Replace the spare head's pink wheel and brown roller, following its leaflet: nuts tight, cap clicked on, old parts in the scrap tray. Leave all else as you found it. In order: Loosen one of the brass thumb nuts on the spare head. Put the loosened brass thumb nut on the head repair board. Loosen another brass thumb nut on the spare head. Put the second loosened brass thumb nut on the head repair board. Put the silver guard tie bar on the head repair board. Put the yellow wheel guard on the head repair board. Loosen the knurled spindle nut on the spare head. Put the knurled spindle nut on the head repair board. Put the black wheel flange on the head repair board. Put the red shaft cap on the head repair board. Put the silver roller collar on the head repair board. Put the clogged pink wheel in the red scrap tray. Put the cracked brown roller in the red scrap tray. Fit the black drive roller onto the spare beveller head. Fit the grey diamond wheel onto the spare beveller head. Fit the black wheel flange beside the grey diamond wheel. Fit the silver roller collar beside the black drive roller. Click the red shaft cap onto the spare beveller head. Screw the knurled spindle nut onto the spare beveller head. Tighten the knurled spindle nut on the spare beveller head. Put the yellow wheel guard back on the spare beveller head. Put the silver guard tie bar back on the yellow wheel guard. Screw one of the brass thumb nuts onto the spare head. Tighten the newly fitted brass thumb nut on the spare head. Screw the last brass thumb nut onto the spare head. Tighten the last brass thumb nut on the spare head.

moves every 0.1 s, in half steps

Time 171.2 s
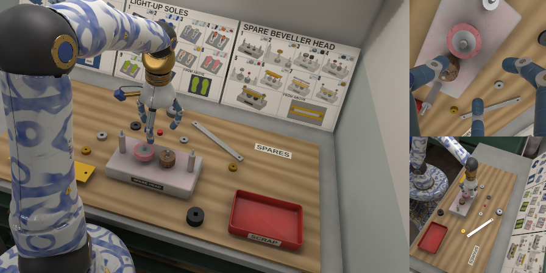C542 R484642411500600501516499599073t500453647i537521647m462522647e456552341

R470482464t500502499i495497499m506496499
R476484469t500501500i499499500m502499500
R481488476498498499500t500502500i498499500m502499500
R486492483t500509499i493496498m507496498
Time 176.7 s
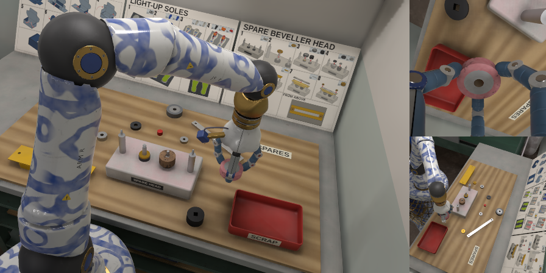C542 R538642380499600500523500597049t500469647i529517646m472517646e469553342

R595528460500504497500
R594530462500506497500
R590534466
R586536468501504498500
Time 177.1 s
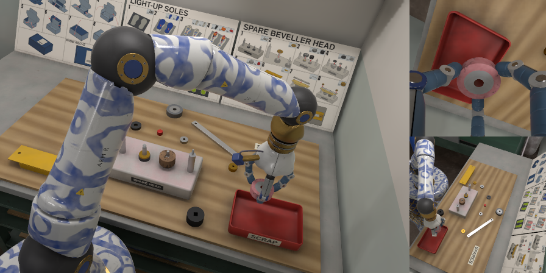C542 R557649373499600500525501597049t500469647i529517646m472517646e481560351

R572536472e556536527
R556534477
R539530486
R523526491
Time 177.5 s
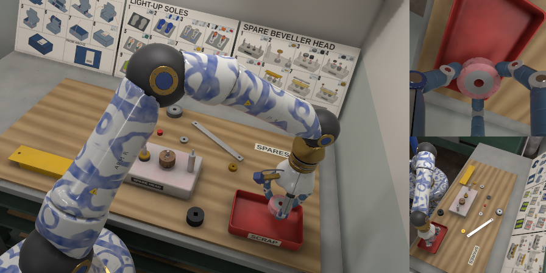C542 R568656368499600500526500597049t500469647i529517646m472517646e492567355

R510514495
hold
hold
hold
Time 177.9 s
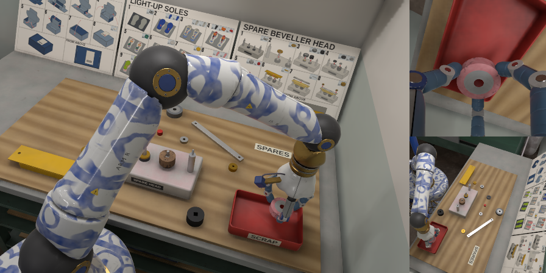C542 R569658368500600500526500597049t500469647i529517646m472517646e493568356

R499510507498498499500
R497522513498496499500
R498532511
R500534506500498500500
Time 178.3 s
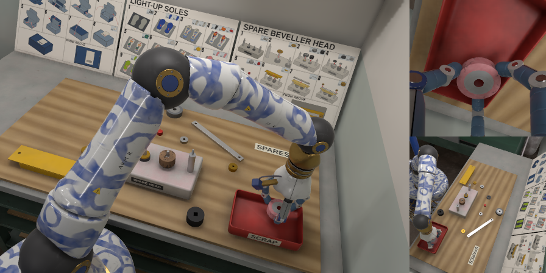C542 R569663370500600500524500597049t500469647i529517646m472517646e494569357

R500534500
R500532500
R497526500
R500518500
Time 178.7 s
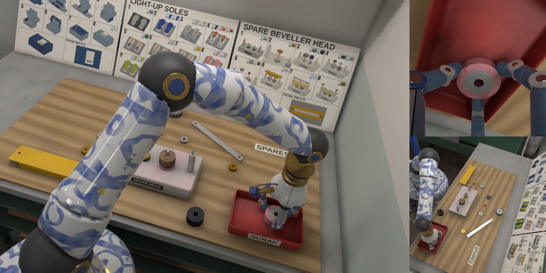C542 R569669370500600500524500597049t500469647i529517646m472517646e496571359

R500508500
hold
hold
hold
R498500499t500511497i488492496m513492496
